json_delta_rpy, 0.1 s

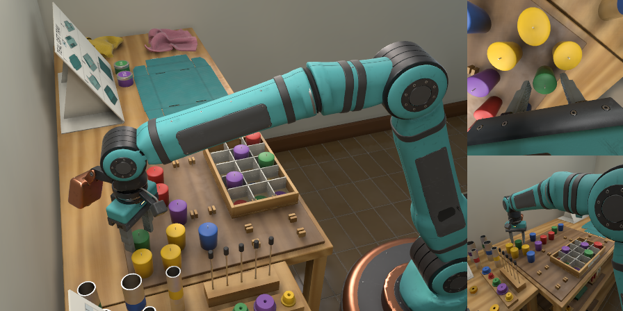R 807 170 60, 0 0 -100, 40 92 0, 56. Camera 538 885 827, 7 -80 -60, -100 -8 -1

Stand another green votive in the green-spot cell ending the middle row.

{"arm": {"grip": 0.33}}
